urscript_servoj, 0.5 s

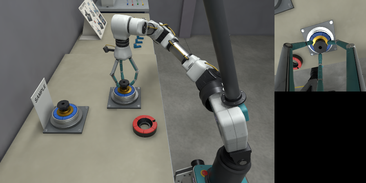R joints 142 53 -78 116 122 -112 -155, 565 -216 102, 0 0 -100, -69 -72 0, 59, tips 0 -36 199, 31 18 199, -31 18 199. Torso joints 82. Base. Camera 484 613 693, 2 -79 -62, -100 -2 0
servoj([2.4712, 0.9171, -1.3538, 2.0216, 2.1238, -1.9526, -2.7013])
rq_move(169)
set_thumb([0.000, -0.036, 0.199])
set_index([0.031, 0.018, 0.199])
set_middle([-0.031, 0.018, 0.199])
set_torso([0.082])
set_base([0.000, 0.000, 0.0000])

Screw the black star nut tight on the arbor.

servoj([2.4603, 0.9184, -1.3443, 2.0231, 2.1213, -1.9560, -2.7858])
rq_move(186)
set_thumb([0.000, -0.028, 0.199])
set_index([0.025, 0.014, 0.199])
set_middle([-0.024, 0.014, 0.199])
set_base([0.000, 0.000, 0.0001])
